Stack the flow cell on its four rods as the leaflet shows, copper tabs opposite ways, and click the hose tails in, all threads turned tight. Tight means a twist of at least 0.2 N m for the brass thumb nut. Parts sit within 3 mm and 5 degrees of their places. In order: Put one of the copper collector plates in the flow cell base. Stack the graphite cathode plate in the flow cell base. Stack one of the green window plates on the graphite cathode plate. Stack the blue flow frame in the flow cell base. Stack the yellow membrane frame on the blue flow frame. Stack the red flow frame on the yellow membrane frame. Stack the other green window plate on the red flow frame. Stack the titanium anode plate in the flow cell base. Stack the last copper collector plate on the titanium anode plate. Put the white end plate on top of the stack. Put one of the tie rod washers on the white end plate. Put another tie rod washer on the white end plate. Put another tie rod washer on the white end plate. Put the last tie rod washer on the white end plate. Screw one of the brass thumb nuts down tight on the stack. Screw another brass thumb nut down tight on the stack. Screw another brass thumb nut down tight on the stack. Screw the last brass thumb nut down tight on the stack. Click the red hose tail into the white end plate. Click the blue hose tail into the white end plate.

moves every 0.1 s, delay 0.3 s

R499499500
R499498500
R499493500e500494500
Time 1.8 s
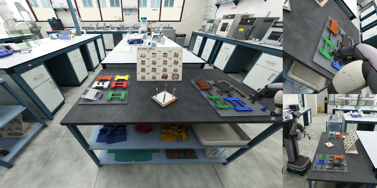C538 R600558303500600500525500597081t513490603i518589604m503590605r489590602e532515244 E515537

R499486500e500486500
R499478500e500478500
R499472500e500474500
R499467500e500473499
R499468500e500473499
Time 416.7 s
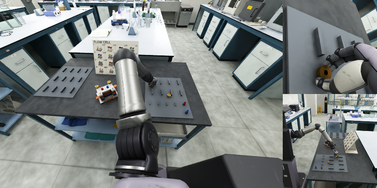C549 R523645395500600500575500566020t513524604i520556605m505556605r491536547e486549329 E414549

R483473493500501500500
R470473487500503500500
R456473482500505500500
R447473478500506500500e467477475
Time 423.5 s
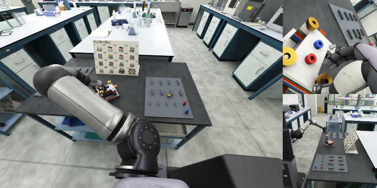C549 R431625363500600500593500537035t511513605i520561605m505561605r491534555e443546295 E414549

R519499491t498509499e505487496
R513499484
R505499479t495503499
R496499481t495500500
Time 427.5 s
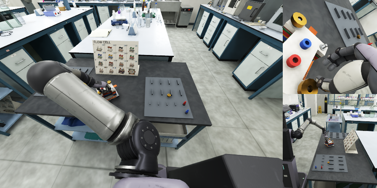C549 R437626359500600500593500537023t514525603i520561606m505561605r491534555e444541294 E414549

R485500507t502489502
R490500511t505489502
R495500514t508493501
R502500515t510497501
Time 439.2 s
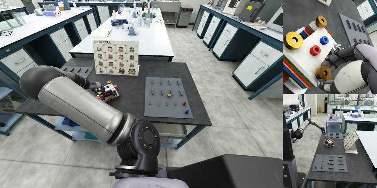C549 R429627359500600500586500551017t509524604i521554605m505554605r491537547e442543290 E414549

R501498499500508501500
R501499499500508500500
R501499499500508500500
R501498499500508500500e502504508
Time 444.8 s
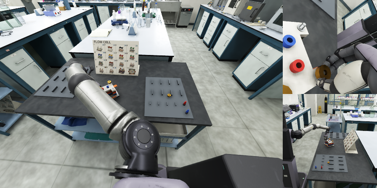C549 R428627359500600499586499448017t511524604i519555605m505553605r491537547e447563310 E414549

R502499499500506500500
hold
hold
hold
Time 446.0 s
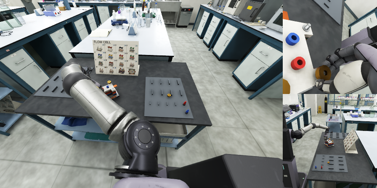C549 R428627359499600500594501466022t512521604i519557605m505555605r491537547e445560308 E414549

R501497499501439500500t501499500i501501500m500503500r500498506
R500498498501439499500r500499505
R500498498501439499500i500499500r500500504
R500499498500442500500
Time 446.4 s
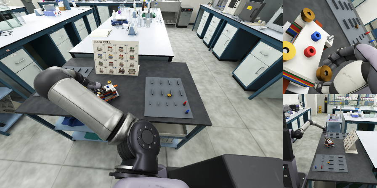C549 R429627359499600500594501534031t512518604i519561605m505561605r491535550e442548295 E414549

R500499498500459500500
R500499498500478500500
hold
hold
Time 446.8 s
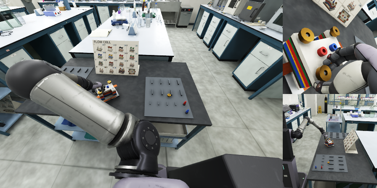C549 R429626359500600500551500586030t513518604i520561605m505561605r491534555e444536286 E414549

hold
hold
R501499500
R502499500t500503500i500496500m501497500
Rt500504500i500495500m501496500
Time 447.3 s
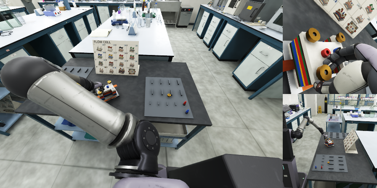C549 R429626359500600500541500591030t513518604i520560605m505561605r491534555e446534285 E414549

Ri500495500
Rt500503501i500495500m500496501
Rt500503501i500500499m500496501
Rt500498500m500495500
R500499499m500494500
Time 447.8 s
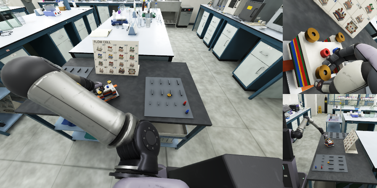C549 R429626359500600500541500591024t513521604i520557606m506558605r491534555e446534285 E414549

Rt500508498i499495499m500496498
Rt501520495i499490498m499492496r500500498
R500499499t503529489i498485496m499488493
Rt502522493i499489497m499490495r500500498
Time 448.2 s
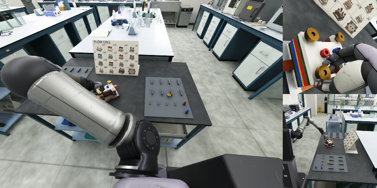C549 R429626359500600500541500591023t513520605i520557605m506554606r491534555e446534285 E414549

Ri499488497r500500498
Rr500500498
Rr500500498
Rt503524491i498487496m500490496r500500498
Rt503527489i497486495m500489495r500500498
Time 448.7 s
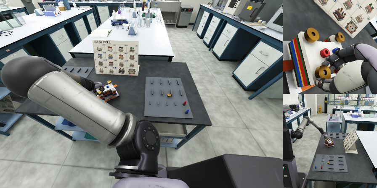C549 R429626359500600500541500591018t512523604i520555605m505553605r491534552e446534285 E414549

Rt504530487i497484494m500488494r500500498
Rr500501498
Rr500501498
Rm499488495r500501498
R500499499500504500500
R500499499500510500500e499503504
R500499499500515500500
R500499500500517500500
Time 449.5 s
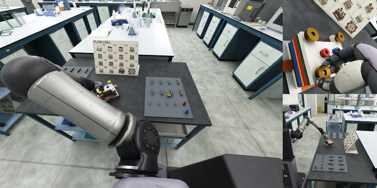C549 R429626359500600500541500591017t513524604i519555605m506552605r491535548e446534286 E414549

R500499499500518500500
R501499499500519500500
R501499499500519500500
R501499499500519500500
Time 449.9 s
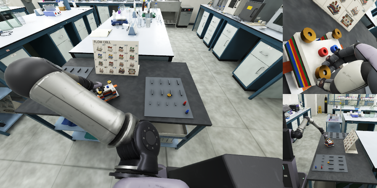C549 R429626359500600500553500585017t510524604i520554605m505553605r491535547e445535286 E414549

R501499499500515500500t510529488r500501499
hold
Rt513529488m499486494
hold
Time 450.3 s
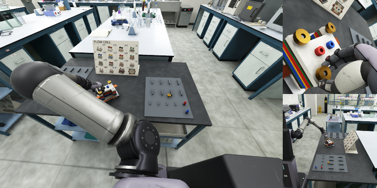C549 R429626359500600500570500571016t507525604i520553605m505553605r491535547e444539288 E414549

Rt514529487
hold
hold
hold
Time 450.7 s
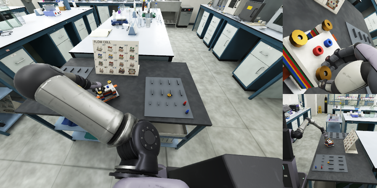C549 R429626359500600500575500566016t507525604i520553605m505553605r491536546e443540288 E414549

Rt514530486i497485494m500487494
R501499499500502500500
R501499499500506500500
R501499499500509500500
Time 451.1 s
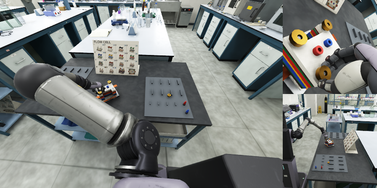C549 R429627359500600500575500566016t508525604i520553605m505553605r491536546e443540288 E414549

R501499499500510501500
R501499499500510500500t514530486i498484494
R501499499500511500500
R501499500500511500500
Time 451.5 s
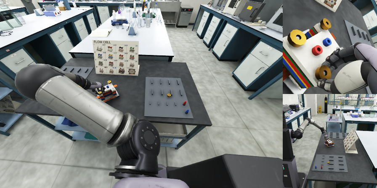C549 R429626359500600500578500562017t509525604i519554605m506553605r491536546e443541289 E414549

R501499500500511500500
R501499500500510500500
Rt515530486
hold
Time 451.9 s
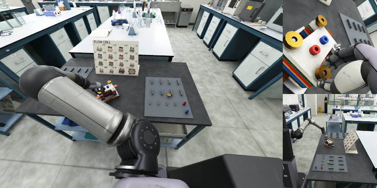C549 R429626359500600500585500553017t509524604i520554605m506553605r491536546e442543290 E414549

hold
hold
hold
hold
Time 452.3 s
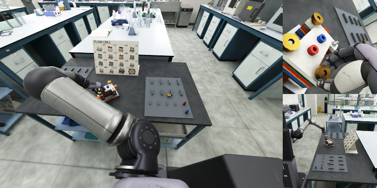C549 R429626359500600500589500546017t510524604i520554605m506553605r491536546e442544291 E414549

R500499500501504501500t515531485i497483493m499488495
R500499500501507501500
R500499501501510500500
R500499501500511500500
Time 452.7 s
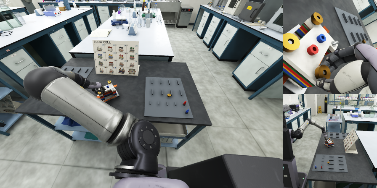C549 R429627359500600500589500546017t511524604i520554605m506553605r491536546e442544292 E414549

R500499501500511500500
R501499501500511500500
R501499501500511500500
R501499501500510500500
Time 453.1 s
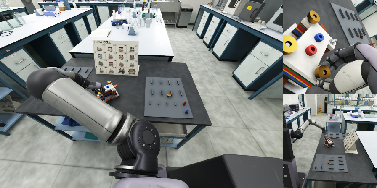C549 R429626359500600500593500538017t512524604i520554605m505552605r491536546e441546293 E414549

R501499501500507500500
hold
hold
hold
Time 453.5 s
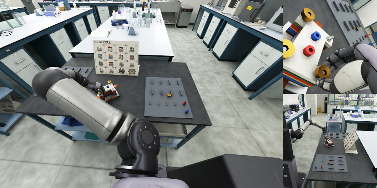C549 R429626359500600500596500527017t512524604i520554605m505552605r491536546e441548295 E414549

Rm499489496
hold
hold
R501499501501504500500
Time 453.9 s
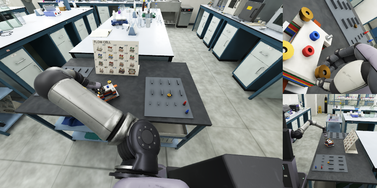C549 R429626359500600500597500524017t512524604i520554605m505552605r491536546e441549295 E414549

R501499501501508500500
R501499501501510500500
R501499501500511501500
R501499501500511501500
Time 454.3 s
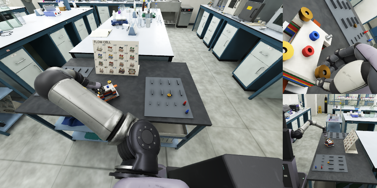C549 R429626359500600500597500522017t512524604i520554605m504552606r491536546e441549295 E414549

R501499501500511500500
R501499501500508500500
hold
hold
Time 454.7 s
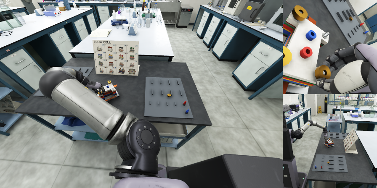C549 R429626359500600500599500511017t510524604i520554605m504553606r491536546e442551297 E414549

hold
hold
hold
R501499499500500500500
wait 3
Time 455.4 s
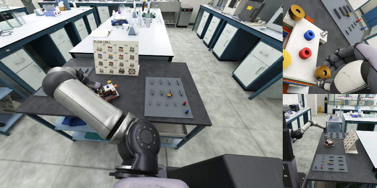C549 R429626359500600500600500507017t510524604i520554605m505553606r491536546e442552298 E414549

R501499499500500500500t517531485i497482493m500489495
hold
hold
hold
hold
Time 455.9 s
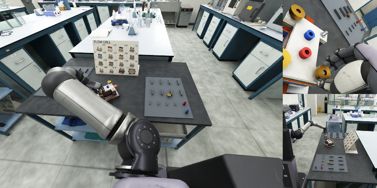C549 R429626359500600500600500508017t510524604i520554605m505553606r491536546e442552298 E414549

Rt510518494i498489497m500494498
Rt501502500i500499500m500499500
Rt500499500i500501500m500501500
Rt501497500i500503500m500503500
Rt502497500i500504500m500504500
Rt502495500i500505500m500506500r500499502
Rt503497500m500504499r500498505
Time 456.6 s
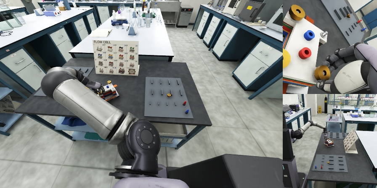C549 R429626359500600499600500508020t509522604i520555605m505554606r491536546e442552298 E414549

Rt502499500i500501500r500498506
Ri500499500r500498505
Rt501501500r500499504
Rr500500503
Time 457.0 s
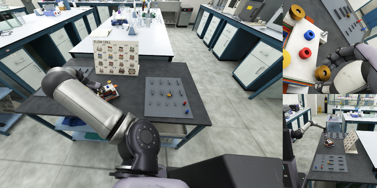C549 R429626359500600499600500508029t511518604i520560605m505559606r491535549e442552298 E414549

hold
Rt500501500
Rr500500501
R501498499t500497500i500504500m500504500
R508489501501500501500t500496500
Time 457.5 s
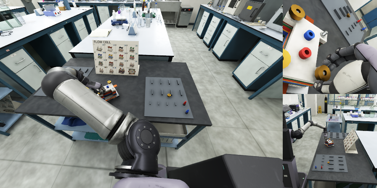C549 R429626358500600499600500508028t513519604i520559605m505560605r491534555e442552298 E414549

R518478503501497501500m500503500
R536477506501491500500
R554484508500484500500
R566493508500480500500
R571497508500477500500
